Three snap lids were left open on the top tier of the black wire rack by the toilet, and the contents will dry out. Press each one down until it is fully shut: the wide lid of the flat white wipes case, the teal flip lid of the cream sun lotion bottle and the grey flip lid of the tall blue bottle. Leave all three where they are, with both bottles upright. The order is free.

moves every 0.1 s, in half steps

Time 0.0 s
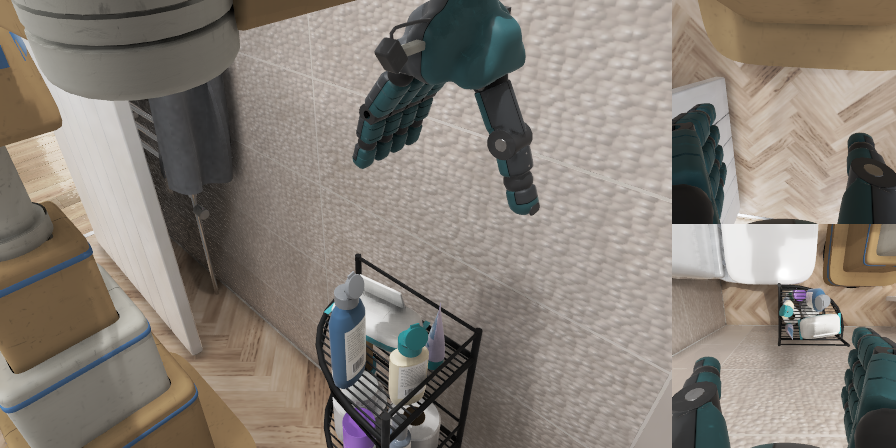C535 R528568375499600500432499574157t500404681i543593684m514593684r486593684l457593684e473505314 L314730479501599513431510428156t500596681i543407684m514407684r486407684l457407684e311583459

R497496500 L499498501
R490504505500502500500
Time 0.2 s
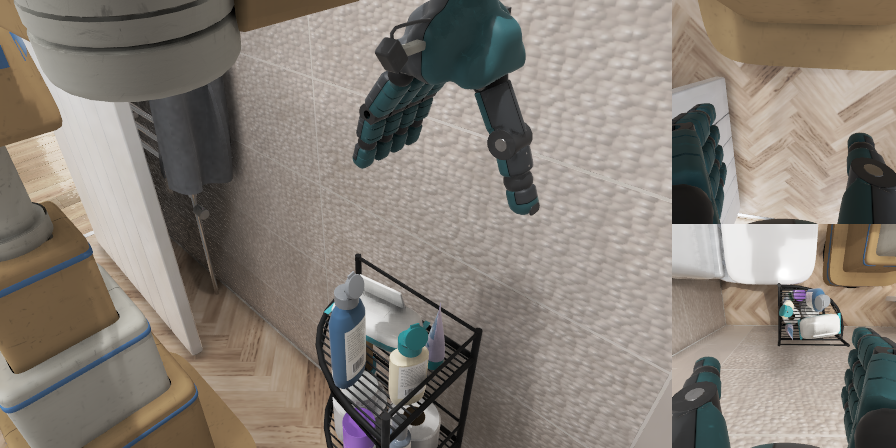C535 R528568376499600500432499574157t500404681i543593684m514593684r486593684l457593684e473505314 L314730479501599513431510428156t500596681i543407684m514407684r486407684l457407684e311583459

R479516511503504500500 L497500500
R470530518504506501500 L497500500
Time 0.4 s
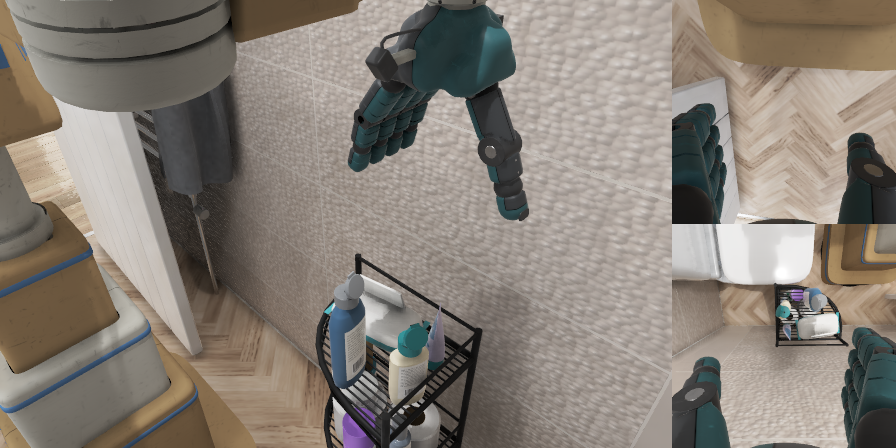C535 R525571377499600501434498575157t500404681i543593684m514593684r486593684l457593684e473506314 L314730478501599513431510428156t500596681i543407684m514407684r486407684l457407684e311583459

R460542526506508503500
R453552531507510501500
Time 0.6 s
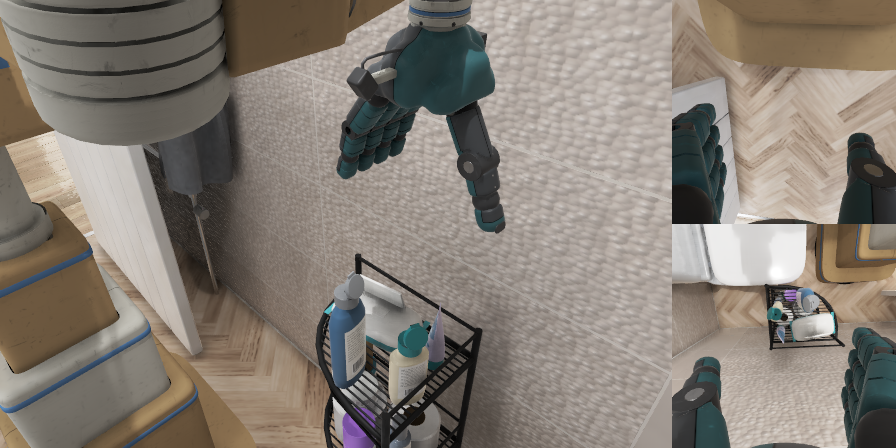C535 R521576381498600504437496577157t500404681i543593684m514593684r486593684l457593684e472510314 L314730479501599513431510428156t500596681i543407684m514407684r486407684l457407684e311583459

R448558534507510501500
R444560535509512502500
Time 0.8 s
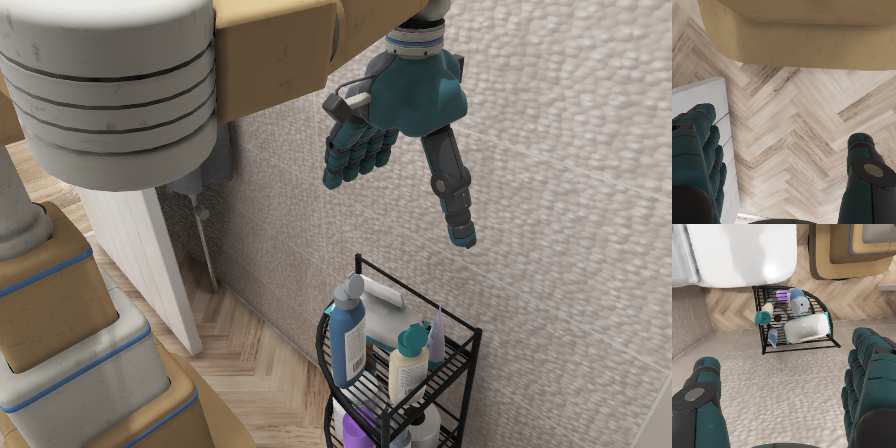C535 R515583384498600506440494580157t500404681i543593684m514593684r486593684l457593684e469516313 L314730479501599513431510428156t500596681i543407684m514407684r486407684l457407684e311583459

R445562537509512502500
R445562537509512502500
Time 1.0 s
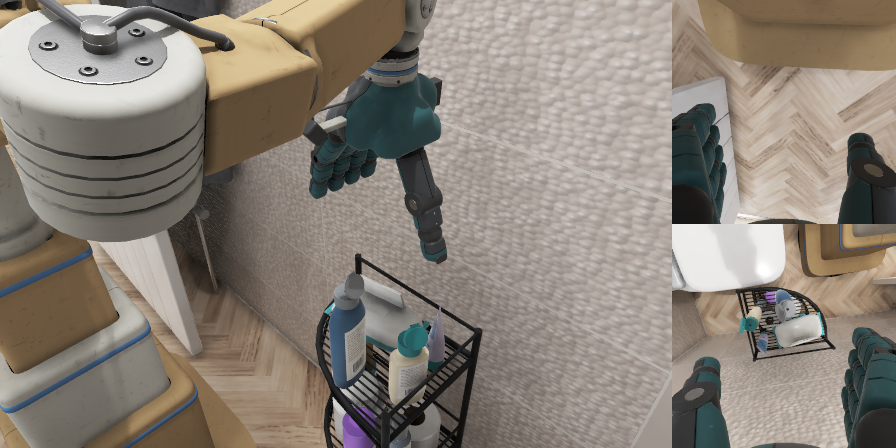C535 R509591388498600509444491582157t500404681i543593684m514593684r486593684l457593684e466524313 L314730479501599513431510428156t500596681i543407684m514407684r486407684l457407684e311583459

R445560537509512502500
R446558535507510504500
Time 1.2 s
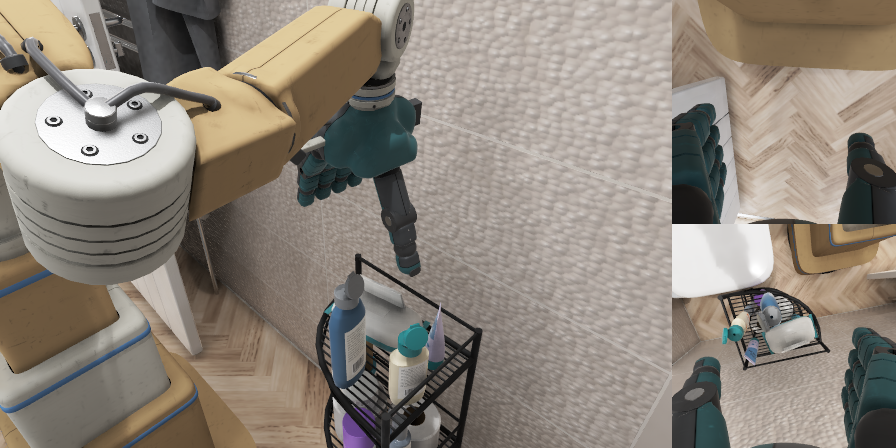C535 R503598392497599512448488585157t500404681i543593684m514593684r486593684l457593684e462533314 L314730479501599513431510428156t500596681i543407684m514407684r486407684l457407684e311583459

R452552532507510504500
R458542529507508501500
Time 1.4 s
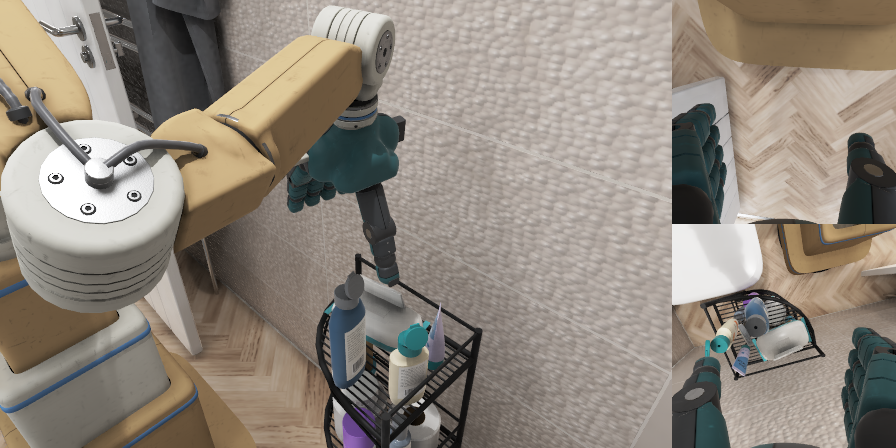C535 R498604396496599515452485586157t500404681i543593684m514593684r486593684l457593684e458542317 L314730479501599513431510428156t500596681i543407684m514407684r486407684l457407684e311583459

R466530523506506500500
R478516515504504501500
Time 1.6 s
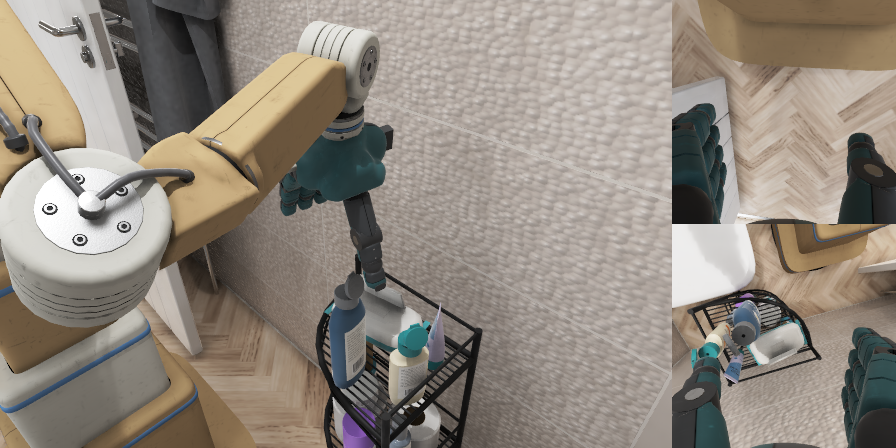C535 R495607398497599517454484587157t500404681i543593684m514593684r486593684l457593684e454547318 L314730479501599513431510428156t500596681i543407684m514407684r486407684l457407684e311583459

hold
hold
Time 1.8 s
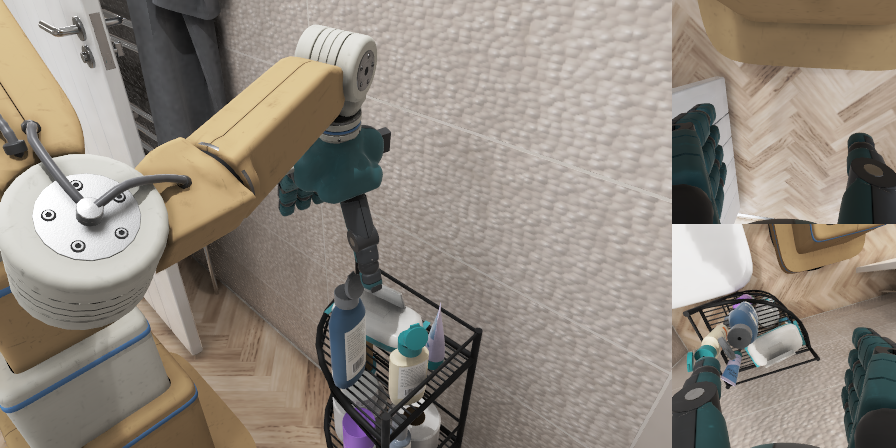C535 R495607399496598517454483587157t500404681i543593684m514593684r486593684l457593684e453549318 L314730479501599513431510428156t500596681i543407684m514407684r486407684l457407684e311583459

R497496500
hold
R496496502
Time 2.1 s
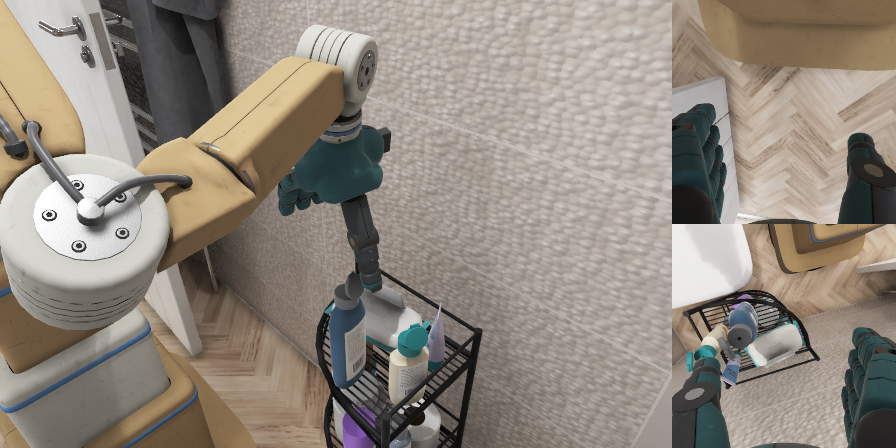C535 R495607399496598517454483587157t500404681i543593684m514593684r486593684l457593684e453549318 L314730479501599513431510428156t500596681i543407684m514407684r486407684l457407684e311583459

R488496508
R481498515
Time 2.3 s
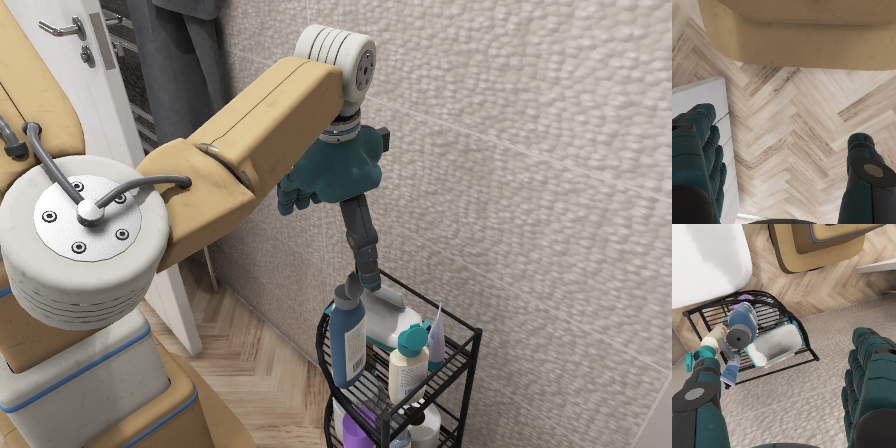C535 R494607399496598517454483587157t500404681i543593684m514593684r486593684l457593684e452549319 L314730479501599513431510428156t500596681i543407684m514407684r486407684l457407684e311583459

R477500520
R473502521
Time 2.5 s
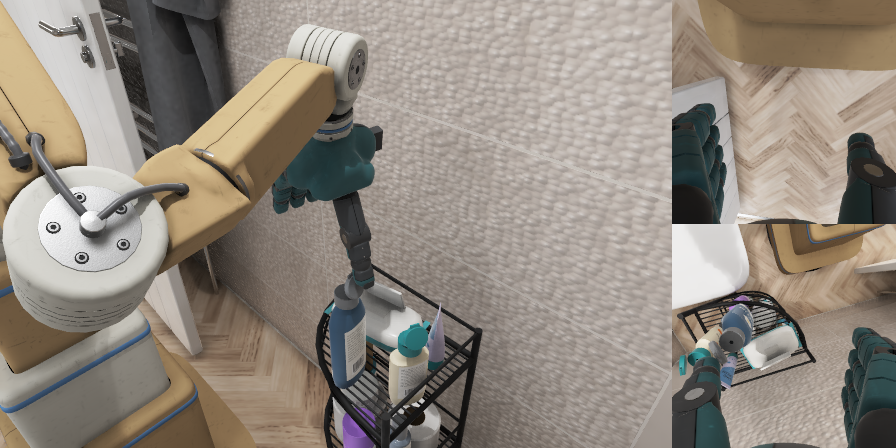C535 R492607401496598517454483587157t500404681i543593684m514593684r486593684l457593684e451553321 L314730479501599513431510428156t500596681i543407684m514407684r486407684l457407684e311583459

R473506521
R474510520
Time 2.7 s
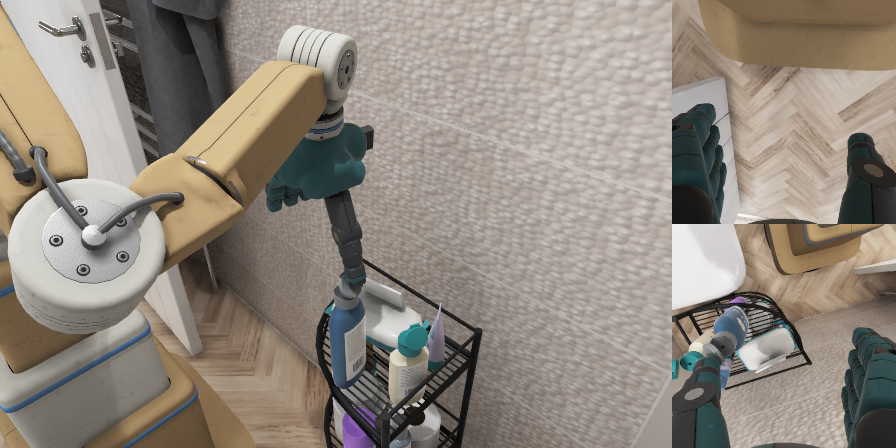C535 R489608404496598517454483587157t500404681i543593684m514593684r486593684l457593684e448556323 L314730479501599513431510428156t500596681i543407684m514407684r486407684l457407684e311583459

R481512515
R486514509
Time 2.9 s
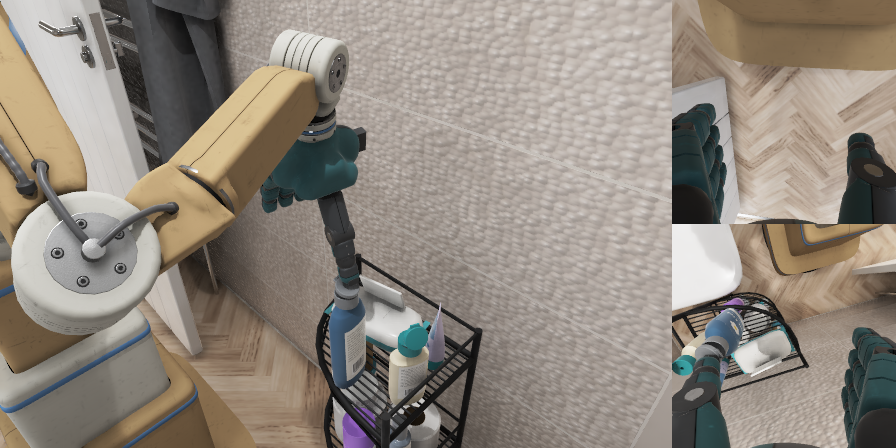C535 R487610406496598517454483587157t500404681i543593684m514593684r486593684l457593684e446560326 L314730479501599513431510428156t500596681i543407684m514407684r486407684l457407684e311583459

R493512505
R497510500
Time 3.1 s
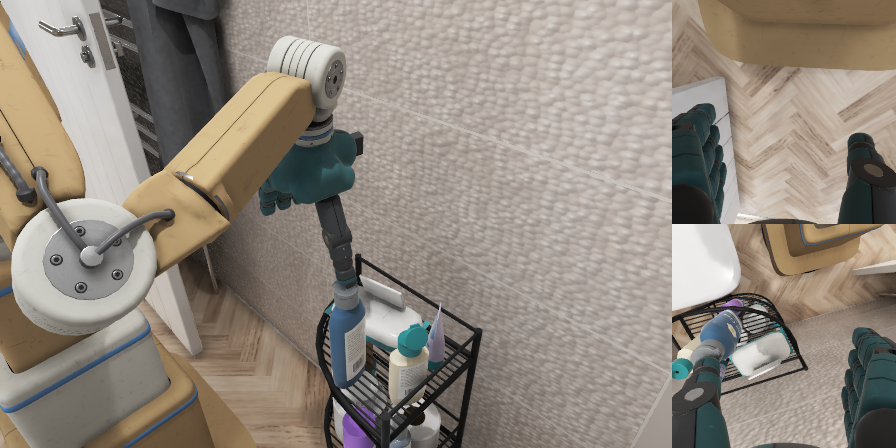C535 R486612406496598517454483587157t500404680i543593684m514593684r486593684l457593684e444562327 L314730479501599513431510428156t500596681i543407684m514407684r486407684l457407684e311583459

R499506499
R499502499
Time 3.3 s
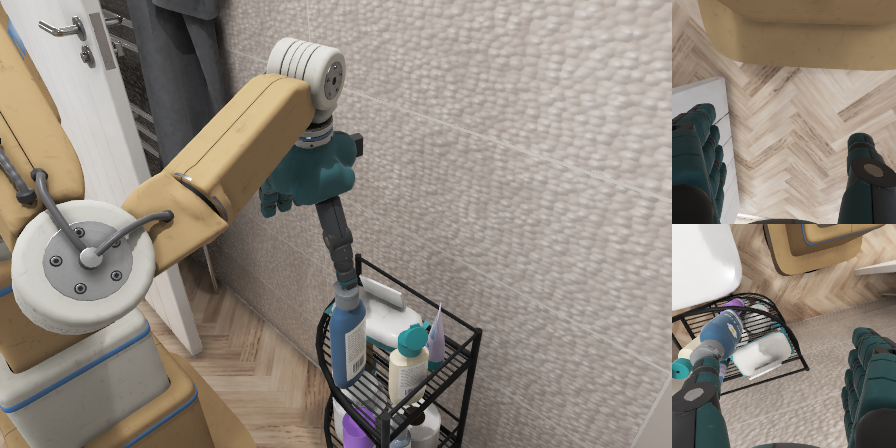C535 R486612406497599516454484587157t500403680i543593684m514593684r486593684l457593684e444562328 L314730479501599513431510428156t500596681i543407684m514407684r486407684l457407684e311583459

R508490491501500501500
R522478479
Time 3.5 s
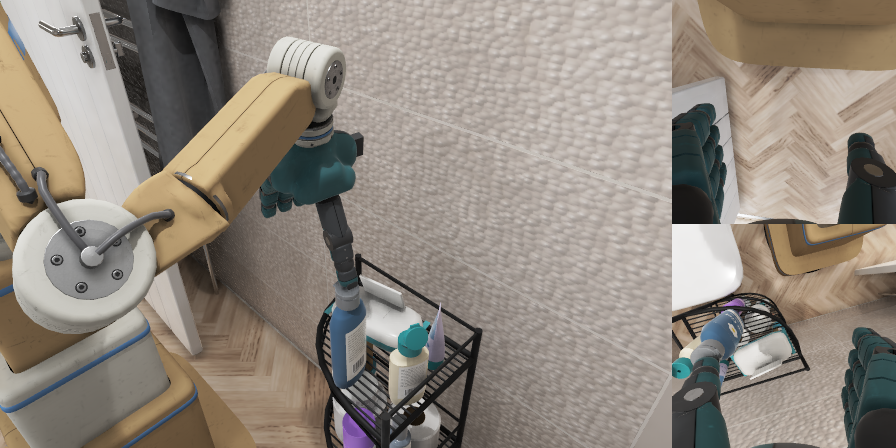C535 R487611405497599516454485587157t500403680i543593684m514593684r486593684l457593684e445561327 L314730479501599513431510428156t500596681i543407684m514407684r486407684l457407684e311583459

R543482461
R563494446
